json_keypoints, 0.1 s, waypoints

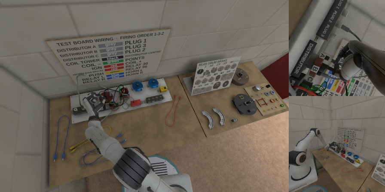R 737 424 127, 86 -49 -16, 50 87 3, 0, tips 24 52 154, 26 80 156, 9 64 88, -14 61 79, -31 59 72. Base. Camera 300 244 989, 42 -14 -89, -9 -99 11
{"arm": {"points": [634.4, 482.8, 146.5, 732.5, 415.7, 126.6, 742.4, 433.0, 127.2], "thumb": [24.0, 52.3, 154.1], "index": [25.9, 79.5, 156.2], "middle": [9.4, 64.1, 88.4], "ring": [-14.3, 61.1, 79.2], "little": [-31.3, 59.5, 71.9]}, "base": [0.0, 0.0, 0.000]}

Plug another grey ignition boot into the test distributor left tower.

{"arm": {"points": [633.5, 481.8, 130.6, 731.2, 414.7, 109.7, 741.2, 432.0, 110.1], "thumb": [27.4, 70.3, 145.3], "index": [30.5, 59.4, 143.2], "middle": [9.5, 64.0, 88.5], "ring": [-14.9, 61.7, 78.7], "little": [-30.9, 59.4, 71.8]}, "base": [-0.1, -0.3, 0.000]}
